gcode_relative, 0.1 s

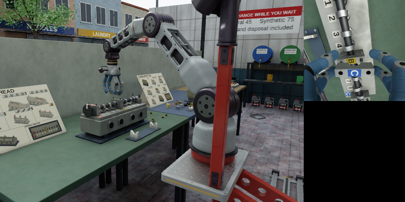R 942 -178 232, 0 0 -100, 99 -15 0, 55, tips 18 -36 147, 18 36 147, -18 43 147, -18 -43 147. Base. Camera 63 796 441, 52 -83 -20, -85 -53 2

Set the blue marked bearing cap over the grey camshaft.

G91 G1 X-2.1 Y-28.7 Z-0.3 A0.1 B-0.1 C1.2 S55.5
M100 (middle) 0.0 -1.0 -0.5
M100 (ring) 0.0 1.0 -0.5
